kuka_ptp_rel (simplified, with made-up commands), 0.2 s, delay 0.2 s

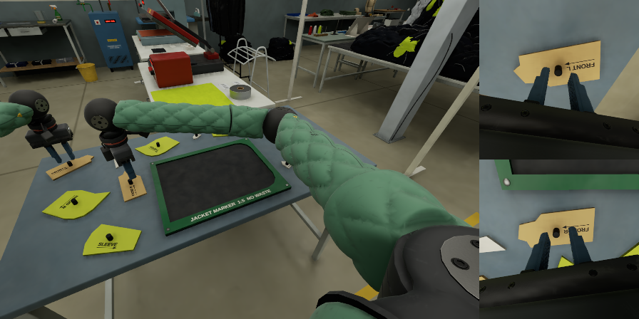R joints 77 25 -77 100 79 -99 -26, 759 24 53, -1 -1 -100, -99 -16 1, 30. L joints 85 32 -87 70 -94 89 -142, 976 223 39, 0 0 -100, 0 100 0, 30. Torso joints 584. Base. Camera 141 -40 527, 67 -38 -64, -49 -87 1

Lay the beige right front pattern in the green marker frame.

R: PTP_REL {A1 -0.04, A2 -0.02, A3 0.00, A4 0.05, A5 -0.04, A6 0.00, A7 0.07}
